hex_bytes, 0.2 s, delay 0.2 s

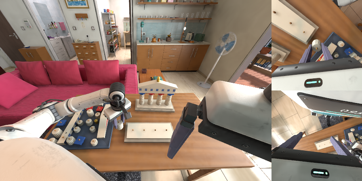R 138 219 41, 0 100 0, -87 0 49, 128. L -99 484 306, -10 99 8, -71 -1 -70, 41. Base. Camera 592, 0 61 79, 100 0 0

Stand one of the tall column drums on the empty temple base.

8008008008008008000009B26547DD7FC7FE818C7F800800800
